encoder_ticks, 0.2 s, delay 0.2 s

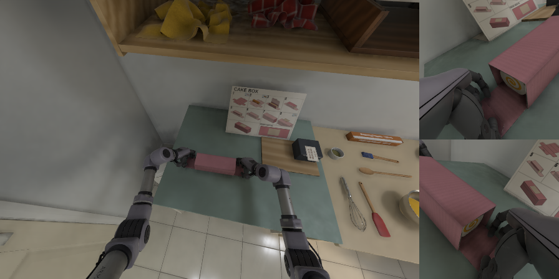R joints 10 13 82 -145 60 168, 525 -178 0, -8 25 -97, 98 18 -3, 21, tips 16 22 107, 23 72 110, 5 44 74, -11 40 66, -27 38 60. L joints 25 6 59 -141 63 143, 581 122 0, -15 -22 -97, -87 49 3, 23, tips 16 -20 108, 23 -73 110, 5 -44 74, -11 -40 66, -27 -37 60. Torso joints 566. Base. Head 0 57. Camera 230 0 786, 54 0 -84, 0 -100 0
2160,2197,2978,394,2734,3957,21,16,22,107,23,72,110,5,44,74,-11,40,66,-27,38,60,2336,2118,2717,440,2764,3678,23,16,-20,108,23,-73,110,5,-44,74,-11,-40,66,-27,-37,60,566,0,0,2048,2047,2699

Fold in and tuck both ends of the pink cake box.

2148,2216,2985,443,2714,3898,26,15,17,111,23,73,110,5,44,74,-11,40,67,-27,38,60,2320,2128,2741,483,2769,3624,23,16,-21,108,23,-76,112,5,-44,74,-12,-40,66,-27,-37,60,566,0,0,2048,2047,2700
